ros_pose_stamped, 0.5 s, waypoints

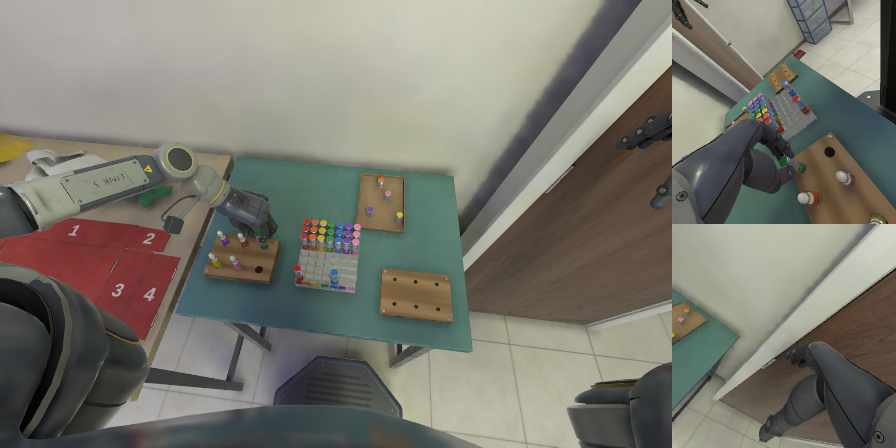R 451 -420 1211, 0 0 -100, 100 0 0, 96, tips 15 -12 123, 21 106 124, 4 106 125, -13 107 122, -28 104 102. L 404 227 951, 0 0 -100, 2 100 0, 8, tips 14 -34 124, 24 -56 125, 6 -58 125, -10 -43 56, -22 -42 51. Base. Head 7 59. Camera 99 8 1548, 51 6 -86, 12 -99 0
right_pose: {position: {x: 0.4507, y: -0.4196, z: 1.2110}, orientation: {x: -0.707, y: -0.707, z: 0.000, w: 0.001}}
right_gripper: {position: 0.0960}
right_thumb: {thumb_x: 0.0149, thumb_y: -0.0120, thumb_z: 0.1231}
right_index: {index_x: 0.0211, index_y: 0.1056, index_z: 0.1242}
right_middle: {middle_x: 0.0039, middle_y: 0.1063, middle_z: 0.1253}
right_ring: {ring_x: -0.0125, ring_y: 0.1067, ring_z: 0.1216}
right_little: {little_x: -0.0281, little_y: 0.1044, little_z: 0.1022}
left_pose: {position: {x: 0.4044, y: 0.2266, z: 0.9510}, orientation: {x: 0.011, y: 1.000, z: -0.002, w: 0.002}}
left_gripper: {position: 0.0081}
left_thumb: {thumb_x: 0.0142, thumb_y: -0.0342, thumb_z: 0.1240}
left_index: {index_x: 0.0236, index_y: -0.0562, index_z: 0.1250}
left_middle: {middle_x: 0.0062, middle_y: -0.0582, middle_z: 0.1251}
left_ring: {ring_x: -0.0097, ring_y: -0.0433, ring_z: 0.0557}
left_little: {little_x: -0.0220, little_y: -0.0417, little_z: 0.0510}
base: {forward: 0.0000, left: 0.0000, turn_left: 0.000}
head: {pan: 0.118, tilt: 1.028}

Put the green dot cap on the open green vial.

right_pose: {position: {x: 0.4518, y: -0.4201, z: 1.2105}, orientation: {x: -0.707, y: -0.707, z: 0.000, w: 0.001}}
left_pose: {position: {x: 0.4052, y: 0.2262, z: 0.9483}, orientation: {x: 0.544, y: 0.839, z: -0.001, w: -0.002}}
left_gripper: {position: 0.0000}
left_thumb: {thumb_x: 0.0159, thumb_y: -0.0530, thumb_z: 0.1171}
left_index: {index_x: 0.0222, index_y: -0.0477, index_z: 0.1218}
left_middle: {middle_x: 0.0054, middle_y: -0.0484, middle_z: 0.1207}
left_ring: {ring_x: -0.0099, ring_y: -0.0427, ring_z: 0.0558}
left_little: {little_x: -0.0217, little_y: -0.0417, little_z: 0.0510}
base: {forward: 0.0003, left: 0.0001, turn_left: 0.000}
